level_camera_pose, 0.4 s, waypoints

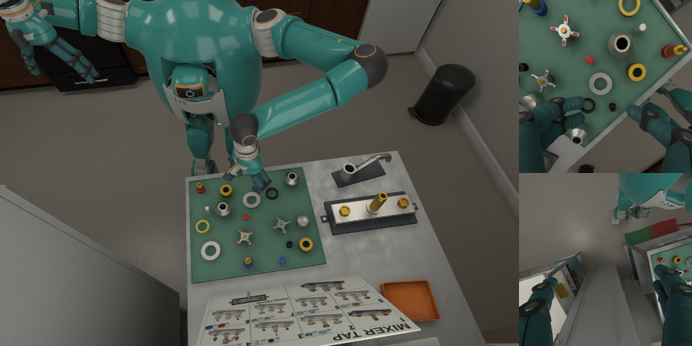R -485 489 572, 0 100 0, 99 0 -13, 126, tips 0 -75 146, 12 74 147, -12 74 147. L -40 750 414, -1 100 0, -74 -1 67, 53, tips 0 36 140, 12 -34 135, -12 -34 135. Base. Camera 877, -1 86 50, 100 1 0
R379622393500600500599500487126t500500500i500500500m500500500 L490687354499600500426499567053t500500500i500500500m500500500 B500500500

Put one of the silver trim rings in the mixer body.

L490694353499600500429499571055t500501495i500498500m500498500
